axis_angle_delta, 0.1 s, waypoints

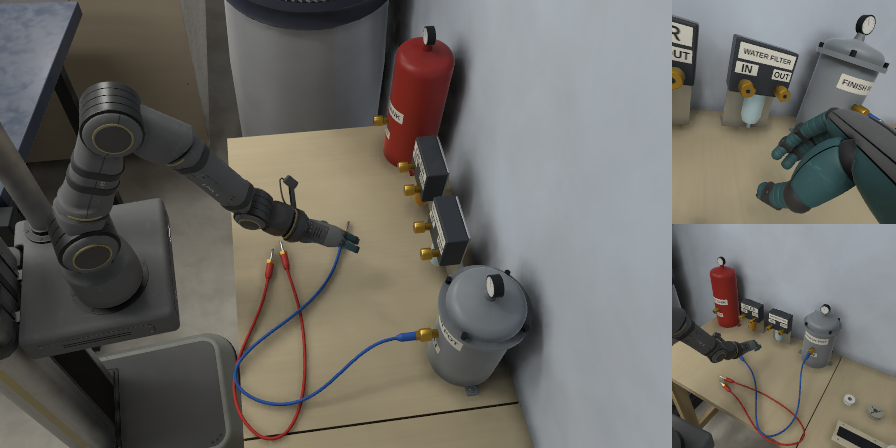R 530 -23 96, 51 21 -83, 67 -71 23, 25, tips 13 21 105, 18 58 106, 4 58 105. Base. Camera 325 -666 1130, 16 55 -82, 97 -24 3

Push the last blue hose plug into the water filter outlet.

position: 0.0 4.1 -4.0; rotation: -0.11 0.26 0.96 13.0; gripper: 2.5; thumb: 0.0 0.0 0.0; index: 0.0 0.1 0.0; middle: 0.0 0.0 0.0
base: 0.0 0.0 0.0
